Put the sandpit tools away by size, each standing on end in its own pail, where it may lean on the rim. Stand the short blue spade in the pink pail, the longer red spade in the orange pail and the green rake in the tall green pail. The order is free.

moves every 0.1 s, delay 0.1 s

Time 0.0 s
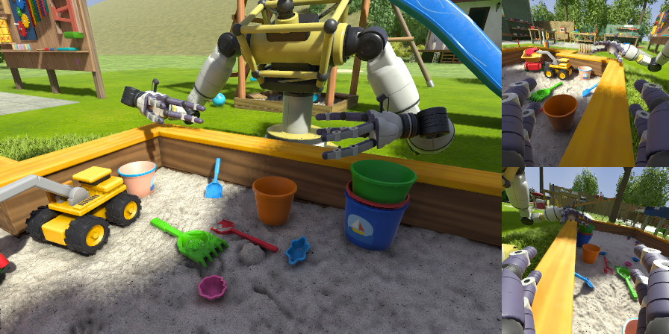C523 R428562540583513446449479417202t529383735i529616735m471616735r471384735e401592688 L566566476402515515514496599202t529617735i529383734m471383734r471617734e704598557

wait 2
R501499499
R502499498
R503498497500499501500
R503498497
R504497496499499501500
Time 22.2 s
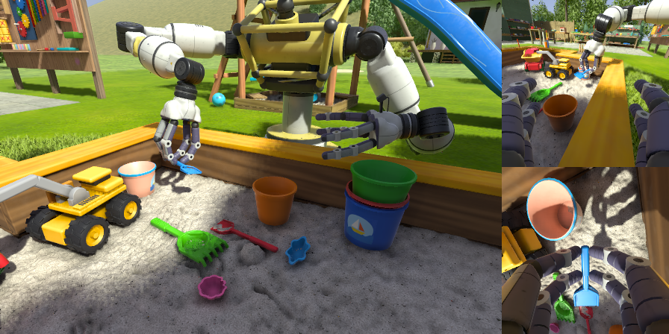C523 R424596503475595480559531574014t529480734i529520734m471520733r471481733e363484598 L566566476402515515514496599202t529617735i529383734m471383734r471617734e704598557

R484485497501484511500
R484486498501484510500
R483486497501484511500
R483485497501485511500e500485504
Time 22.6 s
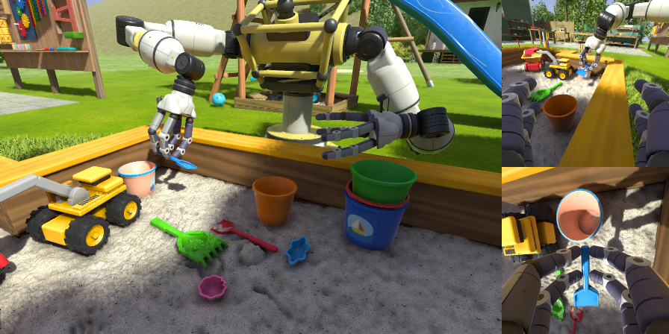C523 R417590501467591474534537587014t529480734i529520734m471520733r471481733e363478601 L566566476402515515514496599202t529617735i529383734m471383734r471617734e704598557

R483487497502485511500e500484504
R482487497502485512500e500486504
R482487497502485512500e500486505
R482488497503485512500e500487505
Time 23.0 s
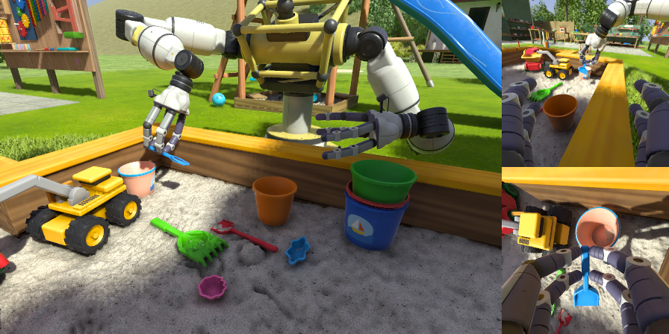C523 R409584500459585468507538592014t529480734i529520734m471520733r471481733e362472603 L566566476402515515514496599202t529617735i529383734m471383734r471617734e704598557

R480489496503485513500e500488505
R481491497504486512500e501488504
R481491497504487513500
R480491496504487513500
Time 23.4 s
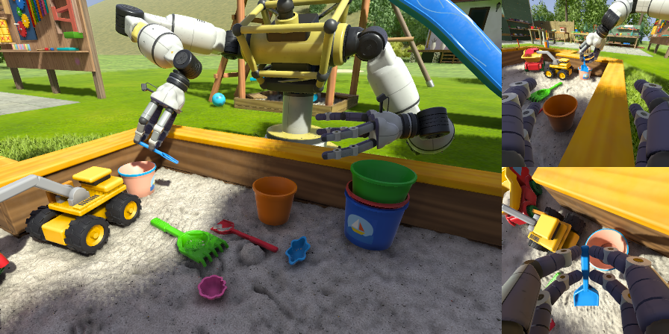C523 R400579498452579462479531593014t529480734i529520734m471520733r471481733e363466605 L566566476402515515514496599202t529617735i529383734m471383734r471617734e704598557

R479494496504486513500
R479494496504487513500
R479495497505488514500
R478496497505488514500
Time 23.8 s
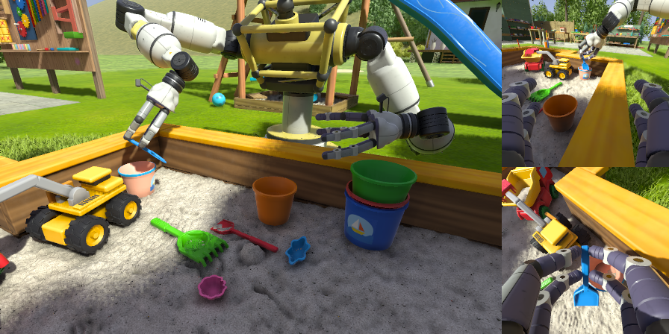C523 R391576496446572457456519588014t529480734i529520734m471520733r471481733e363463607 L566566476402515515514496599202t529617735i529383734m471383734r471617734e704598557

R474497496505489513500
R472497495504491512500
R472497494503494508500e498494508
R475497495502496505500e498496508
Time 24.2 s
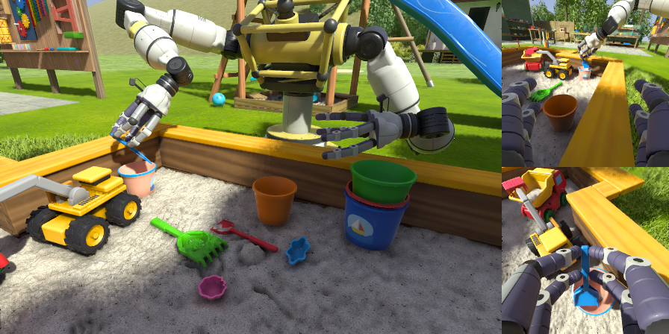C523 R380574494440565453440503580014t529480734i529520734m471520733r471481733e362460610 L566566476402515515514496599202t529617735i529383734m471383734r471617734e704598557

R484498497e497497508
R495500500
hold
hold
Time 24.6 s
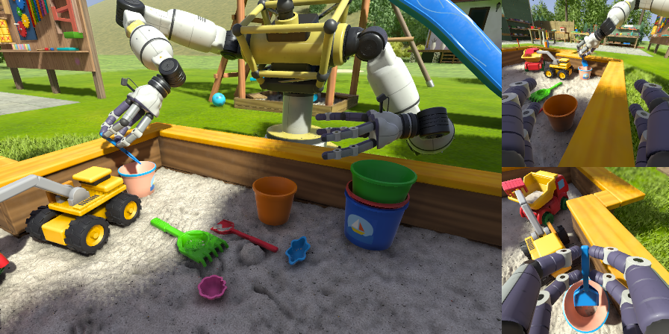C523 R374573493439563452438501579014t529480734i529520734m471520733r471481733e362459612 L566566476402515515514496599202t529617735i529383734m471383734r471617734e704598557

R501512501
R502522501499499500500
R503534502499498499500
R504539503498498499500e494533497
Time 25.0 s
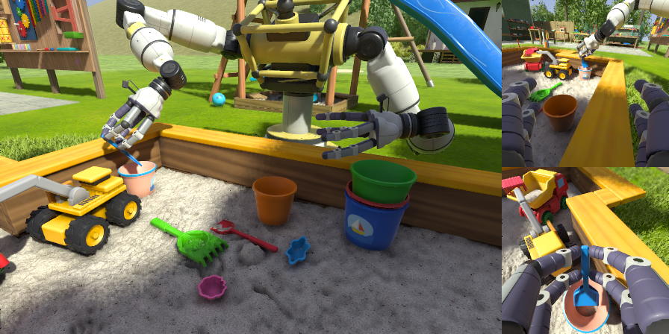C523 R375580493440564452438501578014t529480734i529520734m471520733r471481733e361464610 L566566476402515515514496599202t529617735i529383734m471383734r471617734e705598557

R505541503e492541499
R505542505e495538496
R505537505t500508498m500490497
R505532504
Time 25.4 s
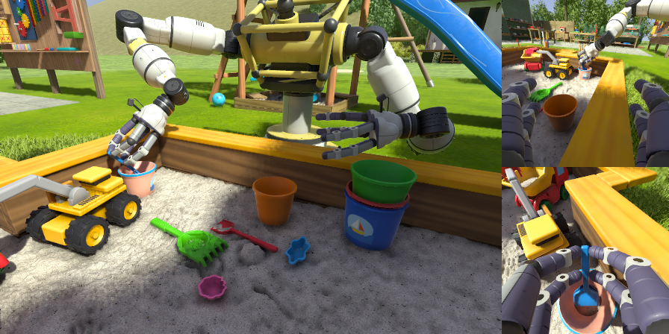C523 R377597495441563450437502578014t529480734i529520734m471520733r471481733e359479607 L566566476402515515514496599202t529617735i529383734m471383734r471617734e705598557

R504524503
R504518503
R502510502
hold
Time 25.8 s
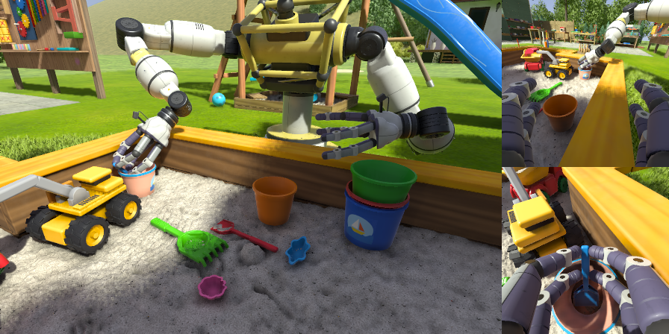C523 R378606496441563450437503578014t529480735i529520734m471520733r471481733e360484605 L566566476402515515514496599202t529617735i529383734m471383734r471617734e704597557

hold
R500500500500500500500
hold
hold
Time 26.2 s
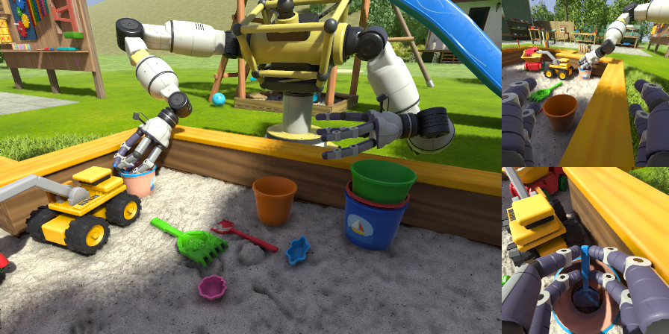C523 R379606496441563450437502578014t530480735i529520734m471520733r471480733e360484605 L566566476402515515514496599202t529617735i529383734m471383734r471617734e704598557

hold
R500500500500500500500
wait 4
Rt500505498i500493498m500495498r500505498
Rt500501500i500499500m500499500r500501500
Rt500498500i500502500m500502500r500498500
Rt500496500i500504500m500504500r500496500
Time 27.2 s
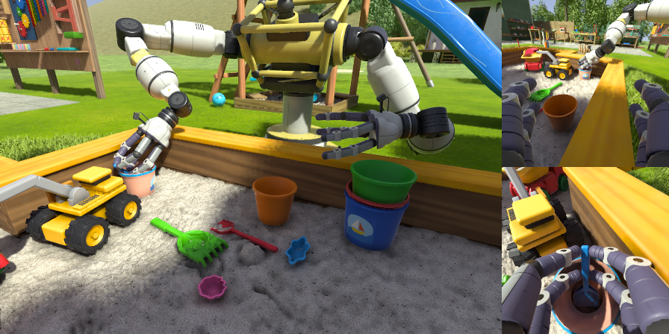C523 R379606496441563450437502577017t530479735i529521735m471521733r471480733e360484605 L566566476402515515514496599202t529617735i529383734m471383734r471617734e704598557

Rt500495500i500504500m500505500r500495500
Ri500503500
Rt500498500m500506501r500493501
Rm500507501r500492501
Rm500508501r500491501
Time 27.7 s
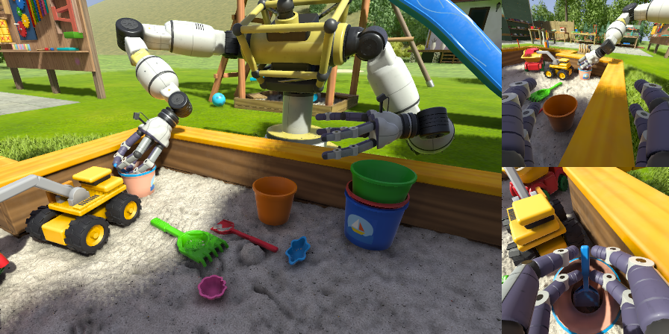C523 R379606496441563450437502578025t530474735i529525734m471521732r471480732e360484605 L566566476402515515514496599202t529617735i529383734m471383734r471617734e704598557

Rm500509501r500490501
Rm500510502r500489502
Rm500511502r500489502
Rr500488503
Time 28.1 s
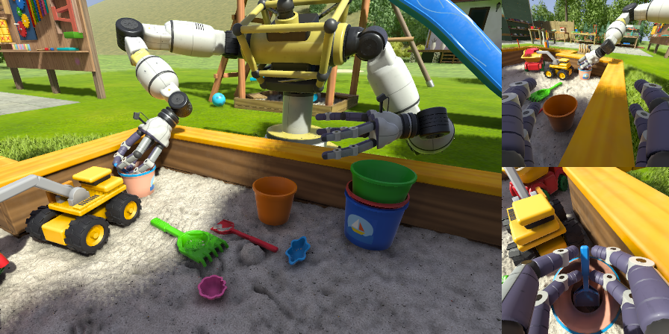C523 R379606496441563450437502578025t530474735i529525734m471521732r471479732e360484605 L566566476402515515514496599202t529617735i529383734m471383734r471617734e704598557

Rm500513503r500487503
Rr500486503
Rt500503499i500498500m500507503r500492503
Rt500506498i500494498m500501501r500499501
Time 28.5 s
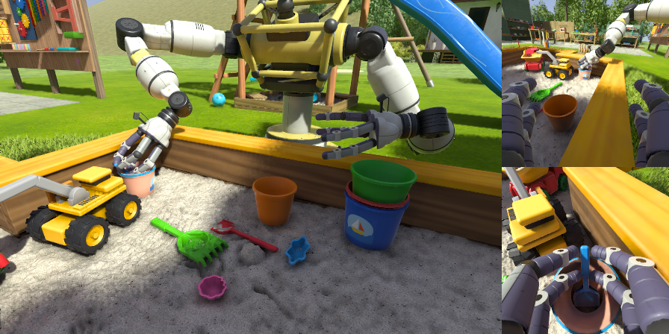C523 R379606496441563450437502578025t530475735i529525734m471521732r471479732e360484605 L566566476402515515514496599202t529617735i529383734m471383734r471617734e704598557

Rt500509497i500489496m500496499r500504499
Rt500508497i500488496m500493498r500507498
Ri500491497
Rt500507497i500491497m500492497r500508497
Rt500507498
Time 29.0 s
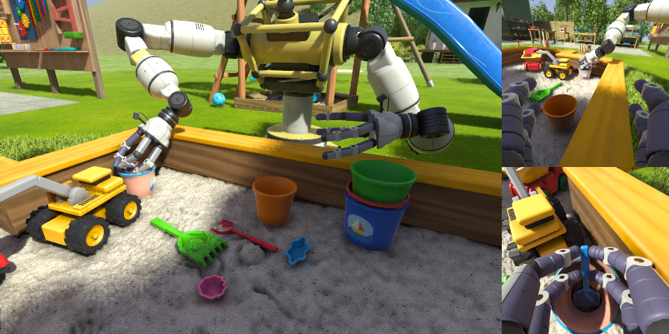C523 R379606496441563450437502578014t530479734i529519733m471520732r471480732e360484605 L566566476402515515514496599202t529617735i529383734m471383734r471617734e704598557

hold
R499500500
R500498500
R500496500t500504499i500495499m500496499r500505499
R500494500t500501500i500499500m500499500r500501500
R501494501t500498500i500502500m500502500r500498500
